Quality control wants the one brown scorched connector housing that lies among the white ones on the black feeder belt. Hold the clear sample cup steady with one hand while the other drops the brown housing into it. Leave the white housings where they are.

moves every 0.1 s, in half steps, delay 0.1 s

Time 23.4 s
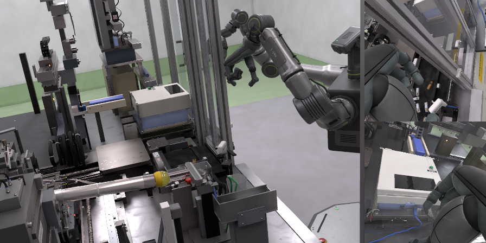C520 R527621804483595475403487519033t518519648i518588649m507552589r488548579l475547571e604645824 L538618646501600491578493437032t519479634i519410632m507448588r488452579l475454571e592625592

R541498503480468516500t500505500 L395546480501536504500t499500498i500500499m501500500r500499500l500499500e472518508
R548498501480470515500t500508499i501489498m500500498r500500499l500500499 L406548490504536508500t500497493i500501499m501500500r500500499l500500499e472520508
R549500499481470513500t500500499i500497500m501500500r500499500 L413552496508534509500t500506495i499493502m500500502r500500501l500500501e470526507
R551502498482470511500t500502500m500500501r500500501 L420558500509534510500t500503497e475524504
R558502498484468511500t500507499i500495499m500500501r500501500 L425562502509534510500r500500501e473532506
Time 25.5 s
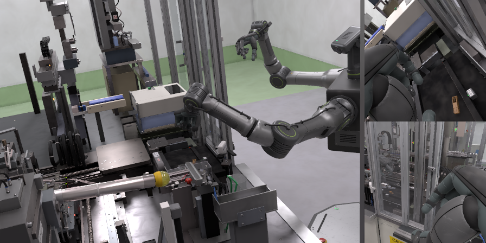C520 R569624801495575434414463465019t518530648i518581649m508552588r488548579l475547571e622673860 L487662647487598511522514403030t519477629i519411630m507448588r488452579l475453571e564656601

R506496502 L506496500
L508494501
hold
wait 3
L504500499
hold
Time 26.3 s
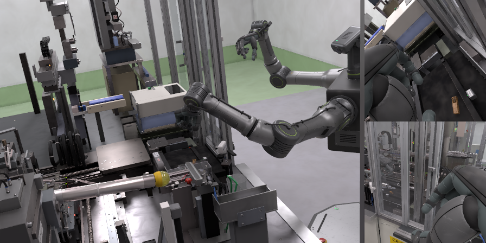C520 R569624801495575434414463465019t518530648i518581649m508552588r488548579l475547571e622672861 L487661647487598511522514403030t519477629i519411630m507448588r488452579l475453571e565656600

hold
Re499504497 L504498501e495502503
Re499504497 Le497496501
Re499504497 Le501492498
R504500499e499504497 Le501488496
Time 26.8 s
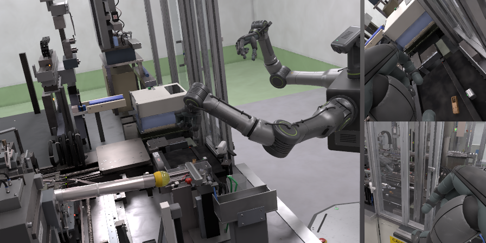C520 R569624801495575434414463465019t518530648i518581649m508552588r488548579l475547571e622672861 L487662647487598511522514403030t519477629i519411630m507448588r488452579l475453571e565655600

Re499504497 Le504486495
Re501502498 Le504482493
Re501502498 Le506480494
Re501502496 L504498499e507476492
Re501502496 Le509474492
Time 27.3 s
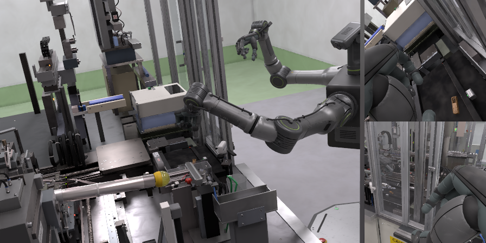C520 R569624801495575434414463465019t518530648i518581649m508552588r488548579l475547571e623672861 L487661647487598511522514403030t519477629i519411630m507448588r488452579l475453571e568650598

Re503502497 Le510472491
Re504502495 Le510470491
Re504500495 Le510468491
Re504500493 Le509466492
Re504500493 Le507466492
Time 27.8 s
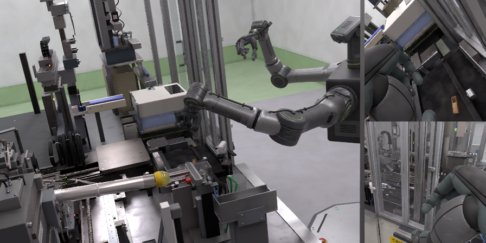C520 R569624801495575434414463465019t518530648i518581649m508552588r488548579l475547571e624672861 L487662647487598511522514403030t519477629i519411630m507448588r488452579l475453571e571643595

Re504500493 Le507466492
R504500501e507500492 Le506468494
Re507500492 Le504468493
Re508500490 Le504470495
Re508498490 Le502472494
